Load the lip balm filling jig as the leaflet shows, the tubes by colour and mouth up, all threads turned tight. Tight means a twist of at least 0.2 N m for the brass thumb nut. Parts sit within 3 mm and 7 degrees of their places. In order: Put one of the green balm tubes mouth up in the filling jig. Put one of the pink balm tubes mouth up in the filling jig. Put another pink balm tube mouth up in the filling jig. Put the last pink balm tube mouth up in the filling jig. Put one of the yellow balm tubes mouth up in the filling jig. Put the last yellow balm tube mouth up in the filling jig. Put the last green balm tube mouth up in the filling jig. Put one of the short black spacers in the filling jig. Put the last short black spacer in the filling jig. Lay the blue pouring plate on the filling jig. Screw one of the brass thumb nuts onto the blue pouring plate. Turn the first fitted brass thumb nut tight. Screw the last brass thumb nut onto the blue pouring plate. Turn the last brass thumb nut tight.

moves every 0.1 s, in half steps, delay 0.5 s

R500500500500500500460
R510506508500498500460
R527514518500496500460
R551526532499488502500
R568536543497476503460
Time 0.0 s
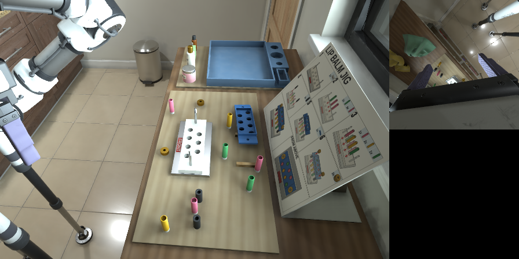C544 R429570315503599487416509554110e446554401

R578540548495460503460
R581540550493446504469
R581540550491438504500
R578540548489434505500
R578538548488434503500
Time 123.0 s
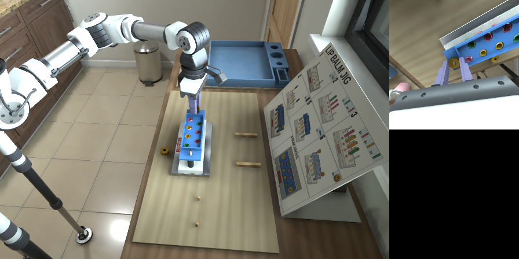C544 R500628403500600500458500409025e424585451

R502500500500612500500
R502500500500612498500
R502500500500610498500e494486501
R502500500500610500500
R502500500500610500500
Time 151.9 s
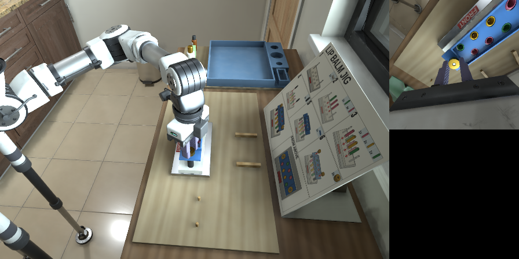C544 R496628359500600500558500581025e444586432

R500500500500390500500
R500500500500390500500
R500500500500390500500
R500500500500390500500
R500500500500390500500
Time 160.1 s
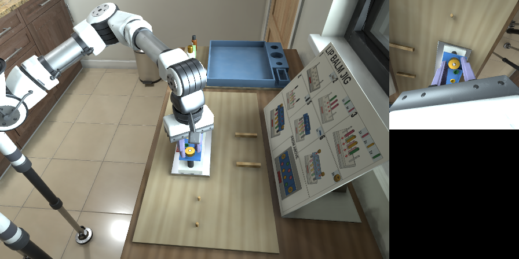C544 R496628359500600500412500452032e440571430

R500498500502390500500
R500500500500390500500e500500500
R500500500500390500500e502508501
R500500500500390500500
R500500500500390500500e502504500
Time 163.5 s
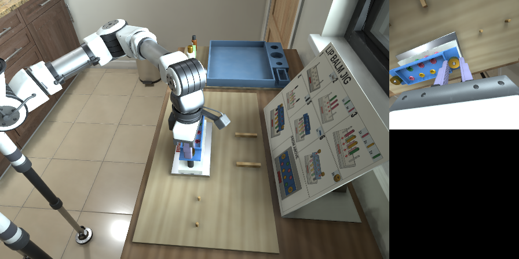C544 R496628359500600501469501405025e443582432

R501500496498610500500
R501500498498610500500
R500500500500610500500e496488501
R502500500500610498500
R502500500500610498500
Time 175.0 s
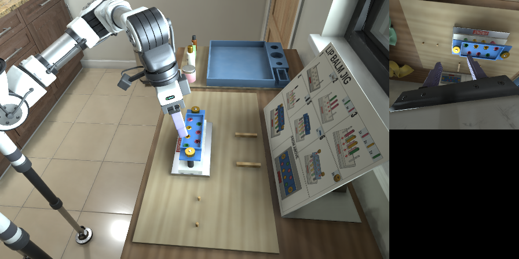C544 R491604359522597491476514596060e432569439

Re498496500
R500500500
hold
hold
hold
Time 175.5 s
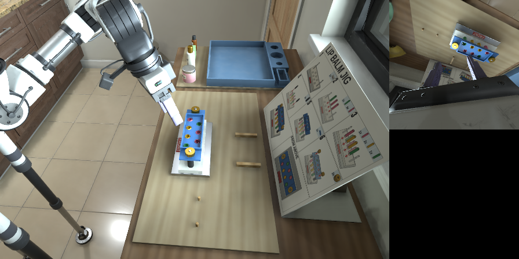C544 R487596360533594495455521587060e428566441

hold
hold
hold
hold
hold
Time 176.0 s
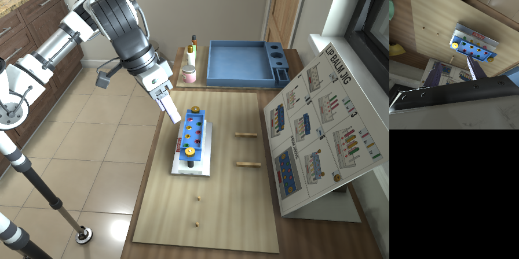C544 R486595360534594495455521587060e427566441

hold
hold
hold
hold
hold
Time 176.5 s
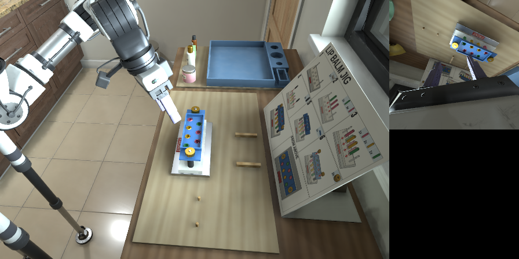C544 R486595360534594495455521587060e427566441

done
